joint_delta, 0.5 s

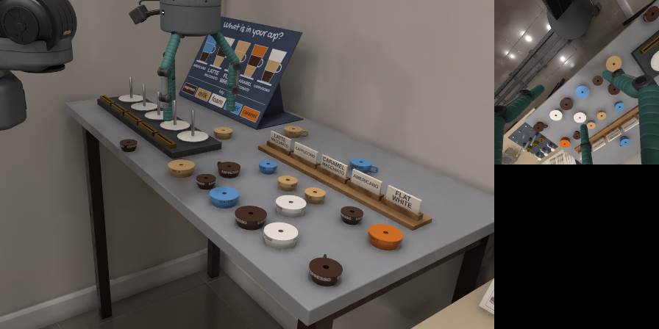R joints 37 3 6 124 -16 58 -56, 388 -266 193, 0 0 -100, 0 100 0, 128. Torso joints 802. Base. Camera -19 -988 444, 55 74 -39, 81 -58 5

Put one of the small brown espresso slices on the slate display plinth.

R501499495494496513496500 T449 B500500500
